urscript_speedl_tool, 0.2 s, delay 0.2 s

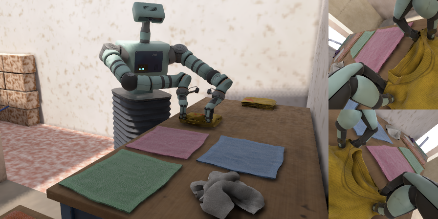R 103 375 1313, 1 100 0, -15 0 -99, 5, tips 13 29 104, 18 46 105, 4 47 105. L 226 374 1252, 0 100 0, 64 0 77, 5, tips 12 -28 105, 17 -45 106, 3 -46 105. Base. Camera 1214, 0 25 97, 100 -1 0

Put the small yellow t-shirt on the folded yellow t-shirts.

speedl(in_tool([0.004, -0.022, -0.049, 0.00, -0.04, -0.06]), a=5) # right
rq_move(255) # right
set_thumb([0.000, 0.005, -0.005]) # right
set_index([0.000, 0.000, 0.000]) # right
set_middle([0.000, 0.000, 0.000]) # right
speedl(in_tool([0.005, 0.023, -0.049, 0.00, 0.00, 0.02]), a=5) # left
rq_move(252) # left
set_thumb([0.000, 0.000, 0.000]) # left
set_index([0.000, 0.000, 0.000]) # left
set_middle([0.000, 0.000, 0.000]) # left
set_base([0.000, 0.000, 0.00])
